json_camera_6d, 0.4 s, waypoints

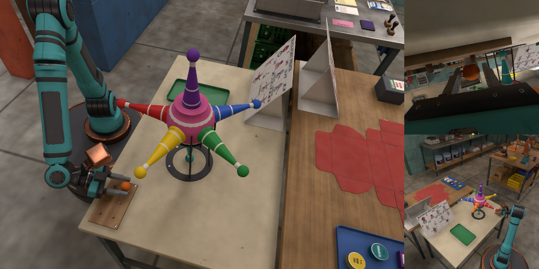R -283 193 974, 92 25 30, 1 -77 64, 48. Base. Camera 928, 6 -64 -77
{"arm": {"position": [-0.283, 0.193, 0.974], "rotation": [-0.391, 0.582, 0.713, 0.009, -0.772, 0.635], "gripper": 0.048}, "base": [0.000, 0.000, 0.000]}

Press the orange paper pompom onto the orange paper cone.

{"arm": {"position": [-0.283, 0.191, 0.971], "rotation": [-0.391, 0.582, 0.713, 0.009, -0.772, 0.635], "gripper": 0.024}, "base": [0.000, 0.000, 0.000]}
